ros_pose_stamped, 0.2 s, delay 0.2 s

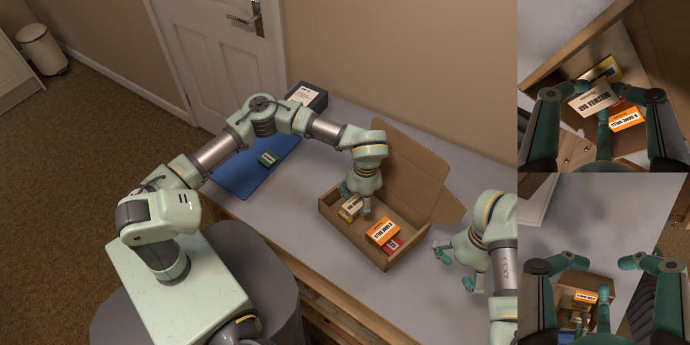R 532 -312 136, 0 0 -100, -99 16 0, 44, tips 0 -30 132, 26 15 133, -26 15 133. L 530 -15 70, 0 1 -100, 100 -5 0, 39, tips 0 24 146, 27 -15 146, -24 -14 146. Base. Camera 62 -367 978, 27 55 -79, 79 -59 -14
right_pose: {position: {x: 0.5316, y: -0.3117, z: 0.1360}, orientation: {x: 0.648, y: -0.762, z: 0.002, w: 0.001}}
right_gripper: {position: 0.0444}
right_thumb: {thumb_x: 0.0000, thumb_y: -0.0301, thumb_z: 0.1324}
right_index: {index_x: 0.0261, index_y: 0.0152, index_z: 0.1329}
right_middle: {middle_x: -0.0262, middle_y: 0.0151, middle_z: 0.1327}
left_pose: {position: {x: 0.5302, y: -0.0148, z: 0.0700}, orientation: {x: -0.725, y: -0.689, z: -0.001, w: 0.003}}
left_gripper: {position: 0.0392}
left_thumb: {thumb_x: 0.0000, thumb_y: 0.0240, thumb_z: 0.1460}
left_index: {index_x: 0.0267, index_y: -0.0153, index_z: 0.1462}
left_middle: {middle_x: -0.0240, middle_y: -0.0144, middle_z: 0.1459}
base: {forward: 0.0000, left: 0.0000, turn_left: 0.000}

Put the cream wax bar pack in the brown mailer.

right_pose: {position: {x: 0.5315, y: -0.3124, z: 0.1359}, orientation: {x: 0.648, y: -0.762, z: 0.001, w: 0.001}}
right_gripper: {position: 0.0446}
right_thumb: {thumb_x: 0.0000, thumb_y: -0.0305, thumb_z: 0.1329}
right_index: {index_x: 0.0263, index_y: 0.0154, index_z: 0.1328}
right_middle: {middle_x: -0.0261, middle_y: 0.0150, middle_z: 0.1327}
left_pose: {position: {x: 0.5300, y: -0.0151, z: 0.0377}, orientation: {x: -0.725, y: -0.688, z: -0.001, w: 0.001}}
left_gripper: {position: 0.0244}
left_thumb: {thumb_x: 0.0000, thumb_y: 0.0156, thumb_z: 0.1430}
left_index: {index_x: 0.0116, index_y: -0.0083, index_z: 0.1402}
left_middle: {middle_x: -0.0103, middle_y: -0.0099, middle_z: 0.1409}
base: {forward: 0.0000, left: -0.0001, turn_left: 0.000}
